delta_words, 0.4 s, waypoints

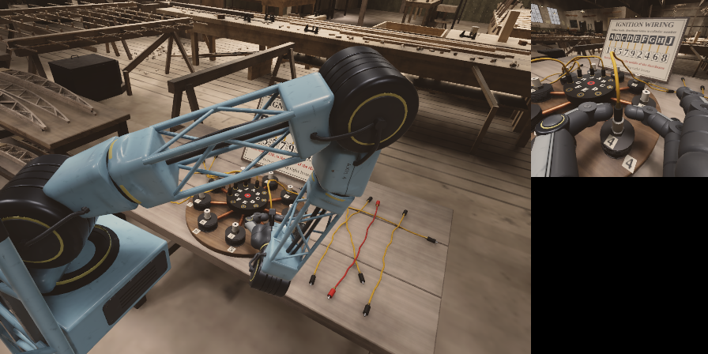R 60 655 742, 4 20 98, 100 1 -4, 16, tips 0 -22 157, 30 101 173, 0 18 160, -30 101 173. Base. Camera 1621, 3 56 83, 100 -6 0

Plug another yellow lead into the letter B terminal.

R down 5 tipnear 27 ccw 1 tipleft 1 open 13t500495501i500523485m500506500r500523483 B500500500
